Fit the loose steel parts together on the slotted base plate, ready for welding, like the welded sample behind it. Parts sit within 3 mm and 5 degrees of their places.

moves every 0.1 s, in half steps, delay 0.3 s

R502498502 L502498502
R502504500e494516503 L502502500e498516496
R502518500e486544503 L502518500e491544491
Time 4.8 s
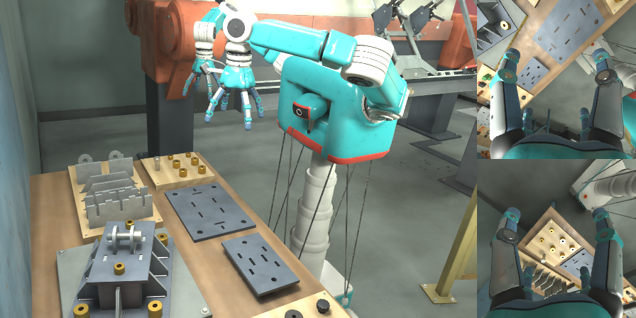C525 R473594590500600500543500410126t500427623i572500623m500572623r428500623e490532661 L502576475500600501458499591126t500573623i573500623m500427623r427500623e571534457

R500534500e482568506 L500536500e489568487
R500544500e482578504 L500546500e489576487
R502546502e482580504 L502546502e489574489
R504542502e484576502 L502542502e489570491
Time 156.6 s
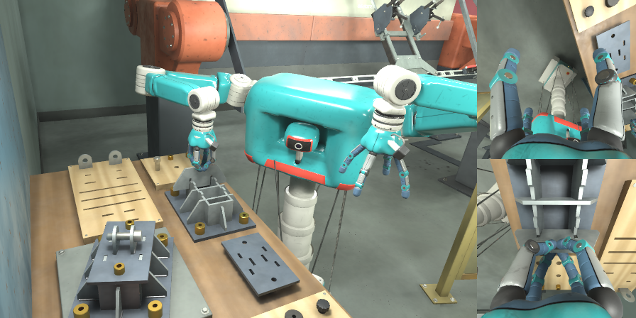C525 R480629506500600501405500531005t500491623i509500622m500510623r491500623e431578560 L579593432500600500431500427126t500573623i573500623m500427623r427500623e649552446

R502506502500500500500t499522484m498468473
R500506502t499522484m498468473
R500506502t499522484m498468474
R502506502t499522484m498468474
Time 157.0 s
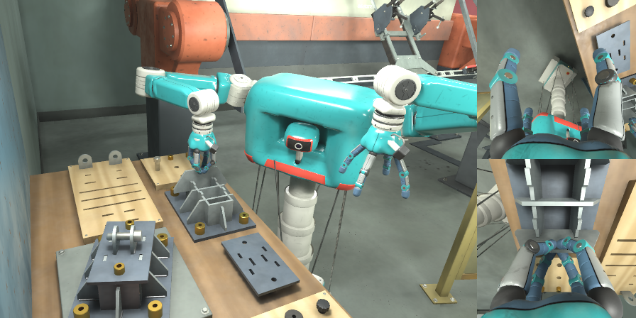C525 R480631506501600501405500531005t500491623i509500622m500510623r491500623e431579560 L579593432500600500431500427126t500573623i573500623m500427623r427500623e649552446

R502506502t499522485m498468474
R500504502t499522484m498468473
R500504502t499522484m498468474
R502506502t499522485m498468474
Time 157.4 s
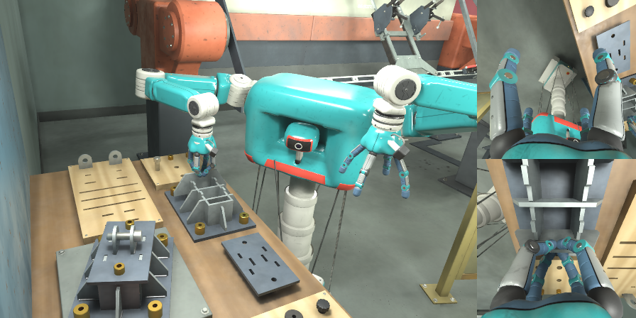C525 R480634506501600501405501531005t500491623i509500622m500510623r491500623e431580560 L579593432500600500431500427126t500573623i573500623m500427623r427500623e649552446

R502506504t499522485m498468474
R500506502t499522485m498468474
R500506502t499522484m498468474e500500500
R500506502t499522484m498468474
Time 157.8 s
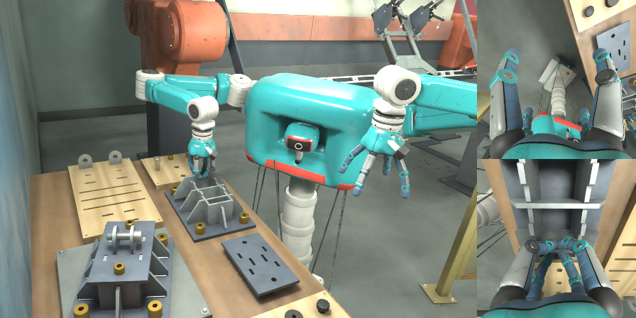C525 R480636506501600501405501531005t500491623i509500622m500510623r491500623e431582560 L579593432500600500431500427126t500573623i573500623m500427623r427500623e649552446

R500506502t499522485m498468474
R502504504t499522485m498468474
R500502504t499522485m498468474
Rt499522485m498468474
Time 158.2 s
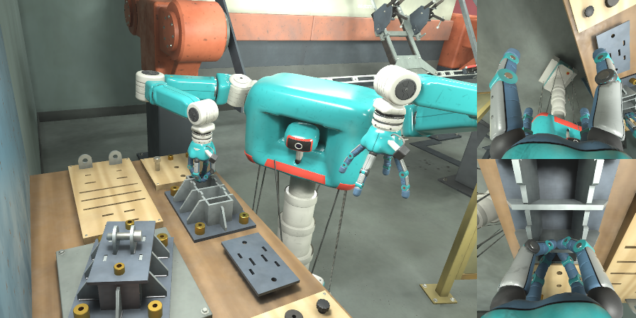C525 R480638506501600501405500531005t500491623i509500622m500510623r491500623e431582560 L579593432500600500431500427126t500573623i573500623m500427623r427500623e649552446

Rt499522485m498468474
R500500502t499522485m498468474
Rt499522485m498468474
Rt499522485m498468474
R500494502t499522485m498468474
Rt499522485m498468474
Rt499522485m498468474
Rt499522485m498468474
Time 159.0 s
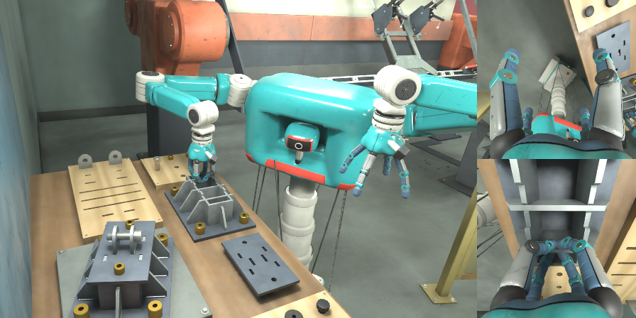C525 R480639506501600501405501531005t500491623i509500622m500510623r491500623e431583560 L579593432500600500431500427126t500573623i573500623m500427623r427500623e649552446

R500498502t499515491i478500484m498477485r523500485
Rt500504498i494500497m499494497r506500497
Rt500499500i501500500m500501500r499500500
Rt500498500i503500500m500502500r498500500
Rt500497500i503500500m500503500r497500500
Rt500496500i504500500m500504500r495500500
R502498502t500495499i505500500m500505499r495500499
Rt500496499m500503499
Rt500498500i502500500m500502500r498500500
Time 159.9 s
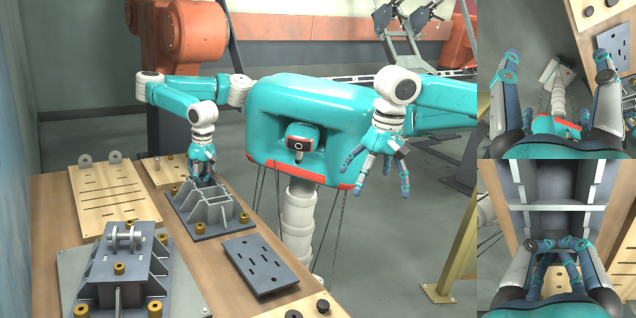C525 R480639506501600501405501531011t500488623i513500623m500512623r488500623e431583560 L579593432500600500431500427126t500573623i573500623m500427623r427500623e649552446

Ri500500501
R500494502m500500501r499500501 L500504502
R500482502t500501500 L502528502500496500500
R496468502500498500500 L504554504500492500500
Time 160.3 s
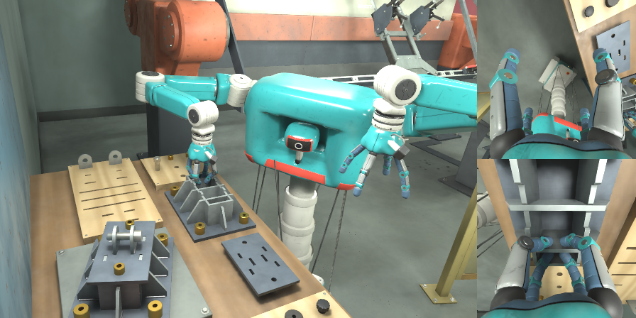C525 R480639506501600501405500531019t500483623i517500623m500516622r484500622e431583560 L579593432500600500431500427126t500573623i573500623m500427623r427500623e649552446

R484456500500494500500 L505578506500490500500
R466454497500490500500r501500500 L505592508500488500500
R439462494500486500500 L505596508500488500500
R419474492500484500500 L505598508498488500500
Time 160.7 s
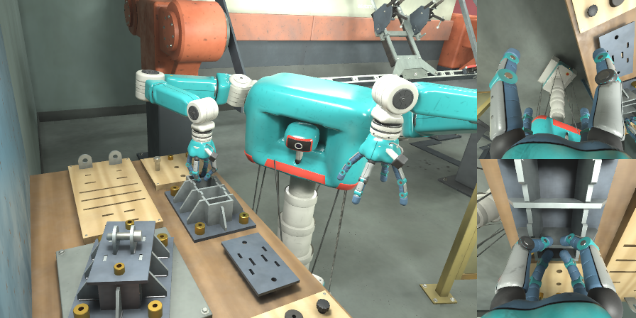C525 R480636506501600501405500531019t500484623i516500623m500516623r483500623e431581560 L579600432500600500433500425126t500573623i573500623m500427623r427500623e650555445

R411486491500484500500 L503598508498488500500e501528490
R409490491498482500500 L503592508500488500500
R409492491498482500500 L505574506500492500500
R411494491500484500500 L504552504500494500500
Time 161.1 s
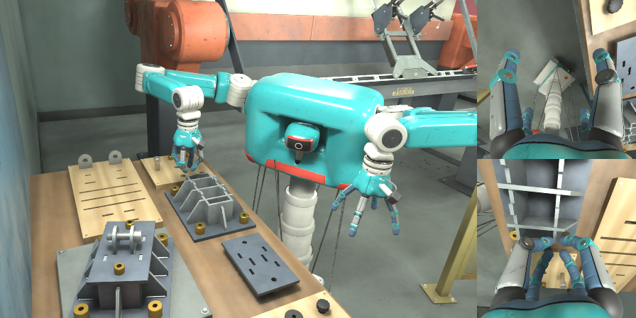C525 R467628504501600501402500521019t500484623i516500623m500516623r484500623e430578567 L580622433500600500441500420126t500573623i573500623m500427623r427500623e652562443

R409494491500484502500 L502528502
R409494491498482502500 L500510500
R411498493498482502500
R417504492500484502500
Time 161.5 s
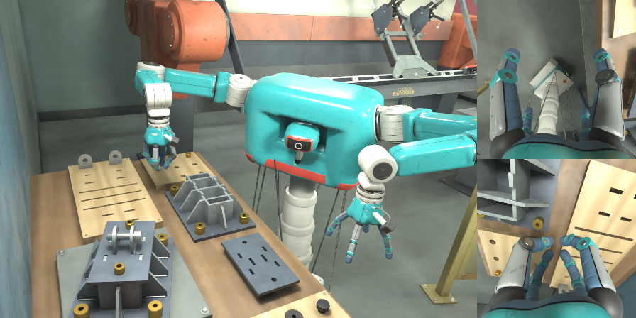C525 R446627502501600501400501508019t500484623i516500623m500516623r484500623e429578572 L580639435501600500446501416126t500573623i573500623m500427623r427500623e651568441

R437512494500488500500
R459516496498492500500
R482512500498496502500
R496508500
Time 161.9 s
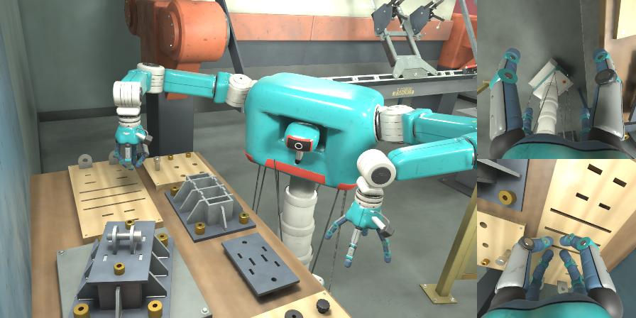C525 R427628500501600500400501496019t500484623i516500623m500516623r484500623e428579572 L580641434501600500447500415126t500573623i573500623m500427623r427500623e651569440

hold
hold
R502496502
hold
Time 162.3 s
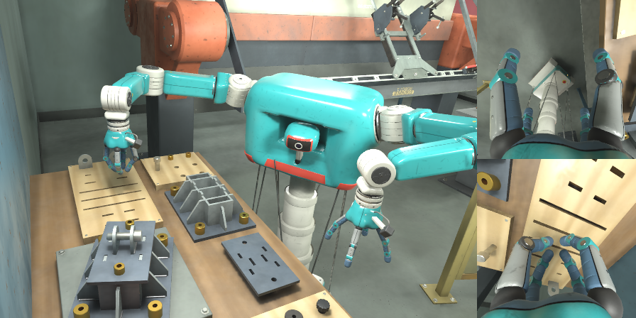C525 R421631499501600500400501492019t500484623i516500623m500516623r484500623e428581572 L580640434501600500447500415126t500573623i573500623m500427623r427500623e651569440

B500500498
B503500489
B507500474
R498500502 B510499458
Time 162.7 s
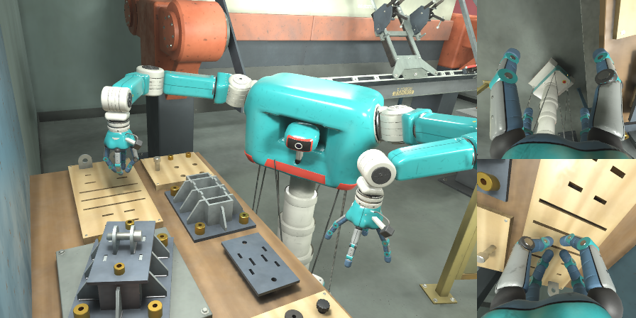C525 R421631499500600500400500492019t500484623i516500623m500516623r484500623e428581572 L580640434500600500447500415126t500573623i573500623m500427623r427500623e651569440

R498500504 L496498500 B513498446
B516496440
B518494438
B517492443
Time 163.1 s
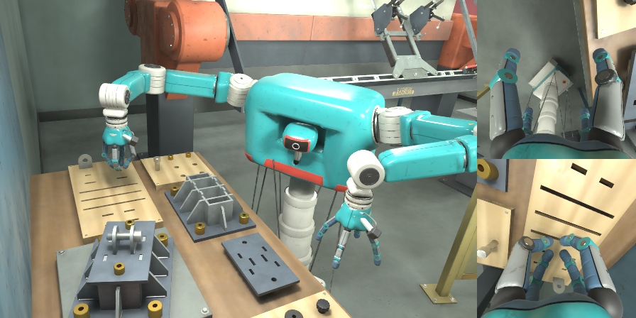C525 R417631508500600500400500499019t500484623i516500623m500516623r484500623e429581579 L571640431500600500441500420126t500573623i573500623m500427623r427500623e641569432

B516489454
L502498502 B514487467
B510485479
R500498500 L502498502 B506483493
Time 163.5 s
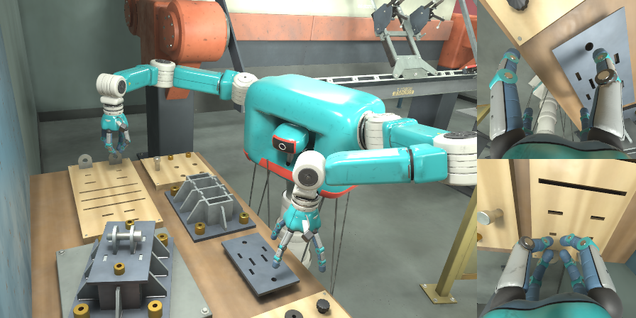C525 R407631533500600500402500519019t500484623i516500623m500516623r484500623e435581604 L542640427501600500426500433126t500573623i573500623m500427623r427500623e607569412

R504494498 L508496499 B501482505
R504494500 L506496501
hold
R500498504
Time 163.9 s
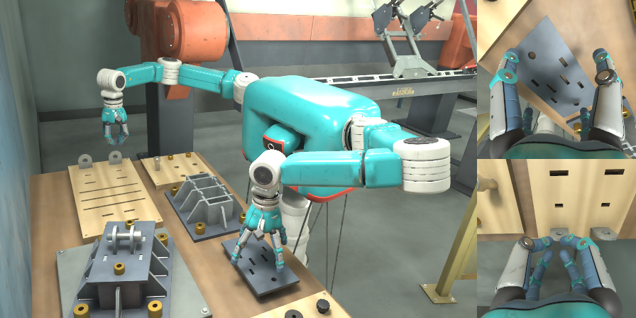C525 R402632550500600500406501533019t500484623i516500623m500516623r484500623e438581614 L520641426501600500417501445126t500573623i573500623m500427623r427500623e587569403

hold
hold
hold
hold
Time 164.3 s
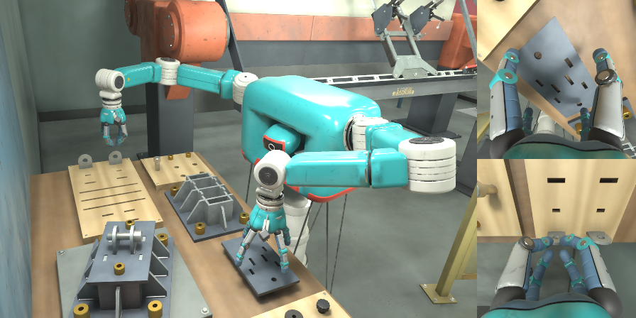C525 R402631547500600500405500532019t500484623i516500623m500516623r484500623e437581611 L523641426501600500418500443126t500573623i573500623m500427623r427500623e590569404

Li501500500r499500500 B500500500
Li507500497r493500497
Li513500493r487500493
R505496506 Li519500488r481500488
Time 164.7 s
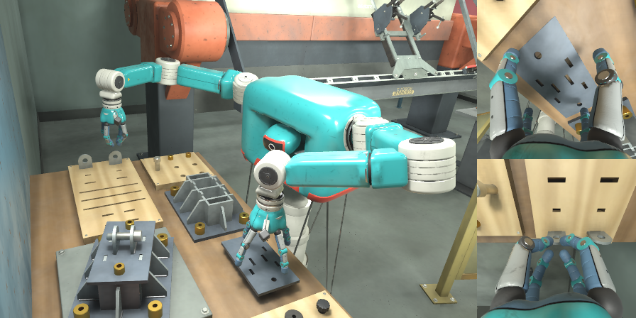C525 R402631547500600500405500532019t500484623i516500623m500516623r484500623e437581611 L523641426501600500418500443126t500573623i573500623m500427623r427500623e590569404

L502496502
L498498500i511500492r489500492
Li506500495r494500495
hold
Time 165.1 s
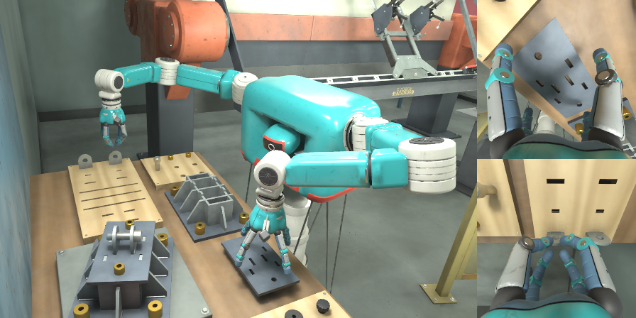C525 R402631547500600500405500531019t500484623i516500623m500516623r484500623e436581611 L523641426501600500418500443126t500573623i584500617m500427623r416500617e590569404

hold
Li503500497r497500497
R500498498 L502498500
hold
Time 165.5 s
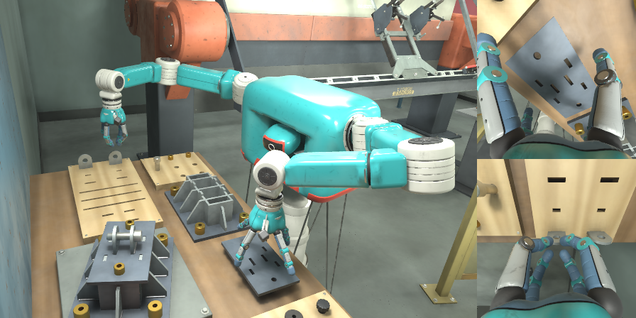C525 R402631548500600500405500531019t500484623i516500623m500516623r484500623e437581612 L523641426501600500418501443126t500573623i595500609m500427623r405500609e590569404

hold
hold
hold
hold
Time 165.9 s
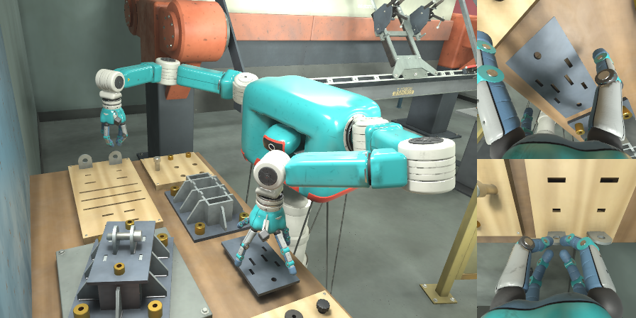C525 R402631547500600500405500532019t500484623i516500623m500516623r484500623e437581612 L523641426501600500418500443126t500573623i597500607m500427623r403500607e590569404

hold
hold
L494508517
L487520531
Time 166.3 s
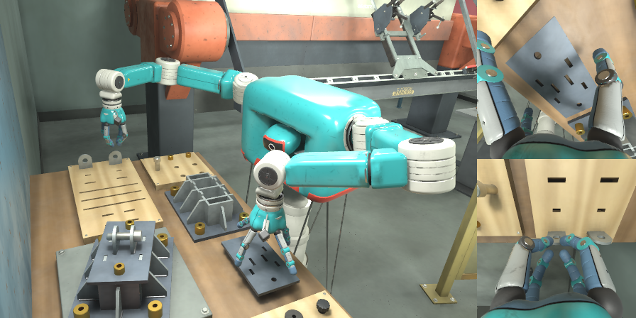C525 R402631547500600500405500532019t500484623i516500623m500516623r484500623e437581611 L523641426501600500418500443126t500573623i598500606m500427623r402500606e590569404

L490518523
L497508508
L502502502
hold
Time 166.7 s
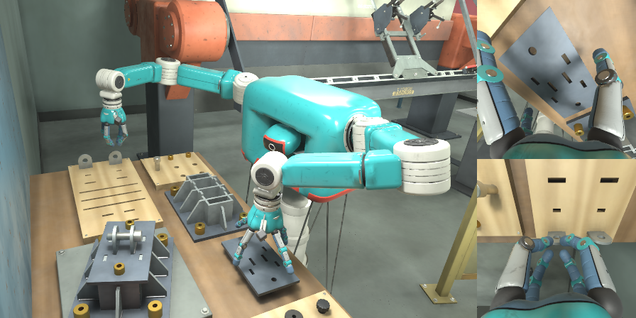C525 R402631547500600500405500532019t500484623i516500623m500516623r484500623e437581612 L521643429501600500418501443126t500573623i598500606m500427623r402500606e587570404

hold
L502512502500500502500
L502524502502500504500
L502528502
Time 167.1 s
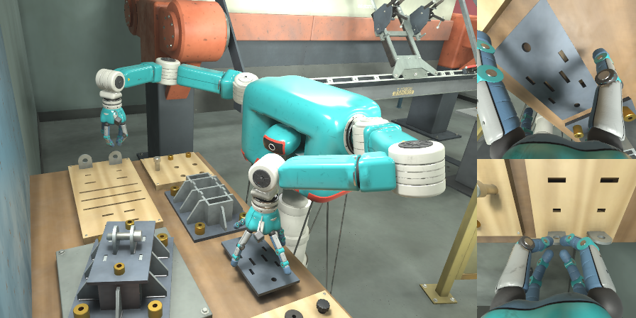C525 R402631547500600500405500532019t500484623i516500623m500516623r484500623e437581612 L521645430501600500418500443126t500573623i598500606m500427623r402500606e586571404

L502528500
L502522500
L500514500
hold
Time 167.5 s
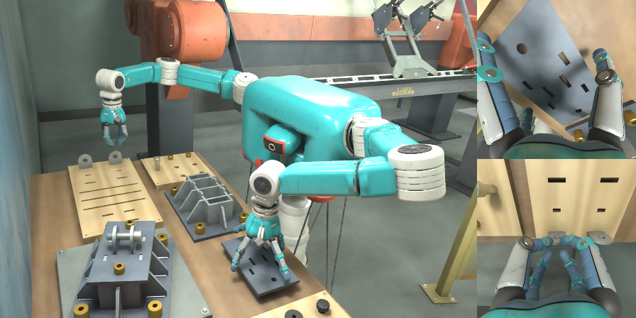C525 R402631547500600500405500532019t500484623i516500623m500516623r484500623e437581612 L521649430499600501418500443126t500573623i598500606m500427623r402500606e586573403

L502502502
Li497500502r501500501
Li496500503r502500502
Lt500496500i497500503m500504500r503500503
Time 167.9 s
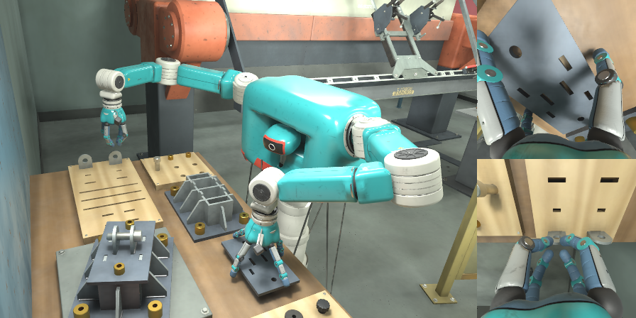C525 R402631548500600500405500532019t500484623i516500623m500516623r484500623e437581612 L521653430499600501418500443126t500573623i599500605m500427623r401500606e585575403

Lt500488500m500512500
Lt500488500m500512500
Lt500490500m500511500
Lt500493500m500510500
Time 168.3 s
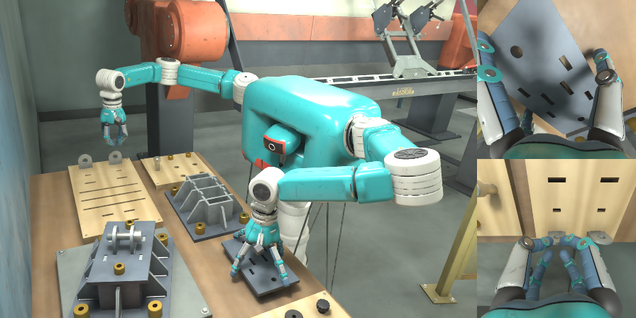C525 R402631548500600500405500532019t500484623i516500623m500516623r484500623e437581612 L521653430499600500418499443126t500572623i598500606m500428623r401500606e585575403

Lt500500501m500506501
Lt500489502i495500505m500521501r504500504
Lt500477501i494500505m500536497r505500504
Lt500473500i495500505m500540495
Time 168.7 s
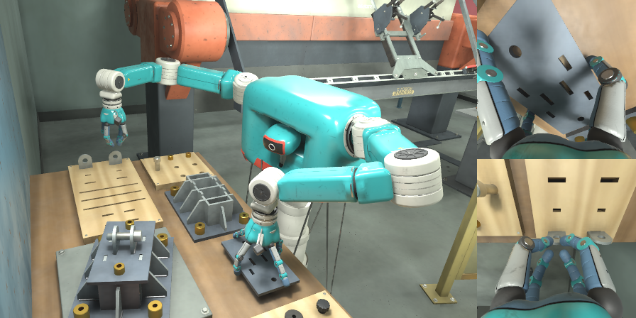C525 R402631548500600500405500532019t500484623i516500623m500516623r484500623e437581612 L521653430499600501418500443106t500560623i600500605m500441623r401500606e585575403

Lt500471498m500542492r505500504
Lt500470497r506500505
hold
Lt500471498i493500506
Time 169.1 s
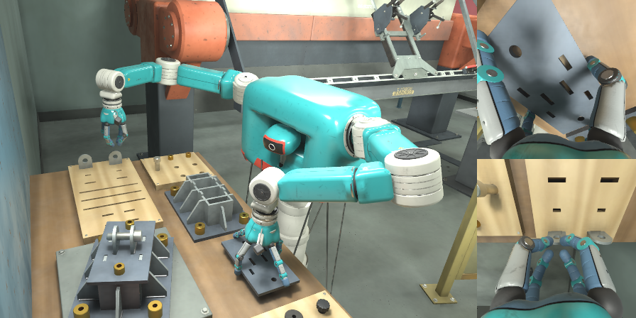C525 R402631548500600500405500532019t500484623i516500623m500516623r484500623e437581612 L521653430499600501418499443103t500560624i599500605m500443624r402500606e585575403

Li501500499r500500501
hold
Li498500501
Li498500501m500541493
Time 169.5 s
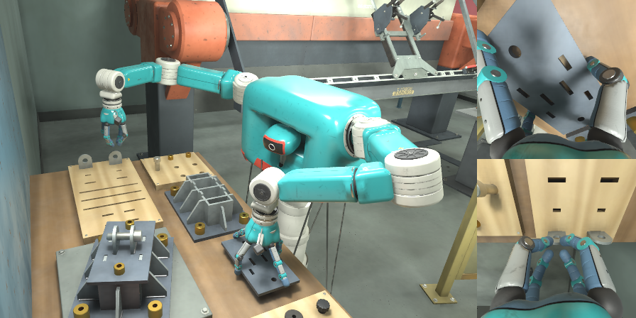C525 R402631548500600500405500532019t500484623i516500623m500516623r484500623e437581612 L521653430498600501418499443102t500559623i600500605m500444623r402500606e585575403

Li498500502r502500501
Li496500503
hold
Li497500502r501500501
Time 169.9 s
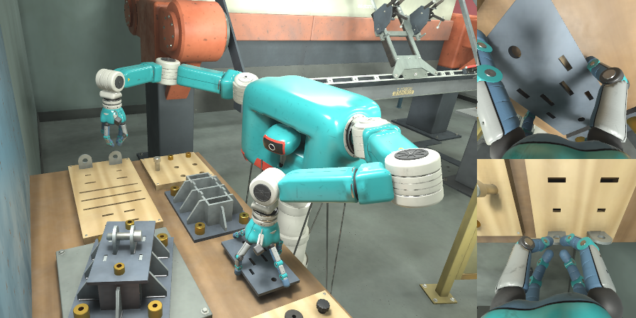C525 R402631548500600500405500532019t500484623i516500623m500516623r484500623e437581612 L521653430498600501418499443102t500559623i600500604m500444623r400500605e585575403

Li496500503r502500501
Li496500504r502500502
Li495500504r503500503
Li495500504r504500503
Li495500504
L502498500
L502488500i498500501r501500501
L502474502i497500502
L499448506i497500502
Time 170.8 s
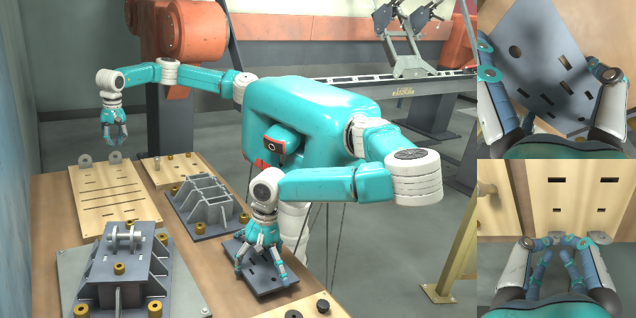C525 R402631548500600500405500532019t500484623i516500623m500516623r484500623e437581612 L521653430498600500418499443102t500560623i599500605m500444623r402500606e585575403

L491424515
L480410538i501500499r503500502e479458512
L468418559500498500500i503500498r504500503e457464514
L457440577e434476519
